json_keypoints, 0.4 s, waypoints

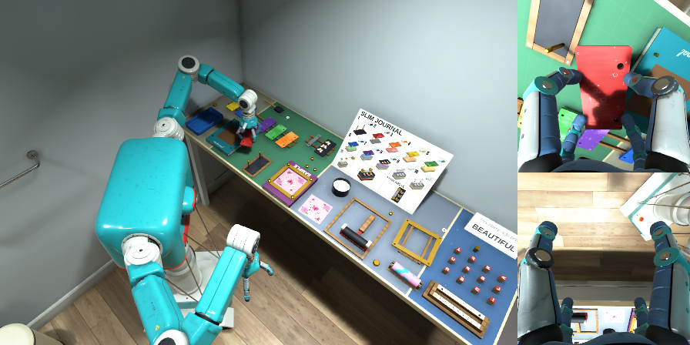R 352 -300 248, 1 -1 -100, 0 100 -1, 126, tips 0 -73 123, 72 0 123, 0 72 123, -72 0 123. L 371 453 102, 0 0 -100, -90 -44 0, 69, tips 0 40 123, 43 0 124, 0 -42 124, -42 0 124. Base. Camera 379 -676 1194, 2 63 -77, 100 -4 -1
{"right": {"points": [351.1, -299.0, 368.3, 352.0, -372.8, 248.7, 352.0, -226.7, 247.9], "thumb": [0.0, -72.6, 123.2], "index": [72.4, 0.0, 123.3], "middle": [0.0, 72.4, 123.3], "ring": [-72.4, 0.0, 123.3]}, "left": {"points": [371.0, 452.3, 222.0, 331.0, 432.9, 102.1, 410.5, 472.3, 102.0], "thumb": [0.0, 39.6, 122.8], "index": [42.8, 0.0, 123.6], "middle": [0.0, -42.4, 123.6], "ring": [-42.2, 0.0, 123.5]}, "base": [0.0, 0.0, 0.000]}

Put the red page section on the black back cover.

{"right": {"points": [351.2, -299.2, 368.2, 352.1, -372.9, 248.6, 352.1, -226.8, 247.9]}, "left": {"points": [365.0, 396.2, 221.6, 327.6, 396.4, 101.8, 401.2, 395.6, 101.4], "thumb": [0.0, 12.9, 113.8], "index": [4.0, 0.0, 108.7], "middle": [0.0, -3.6, 108.6], "ring": [-3.4, 0.0, 108.5]}, "base": [0.1, 0.0, 0.000]}
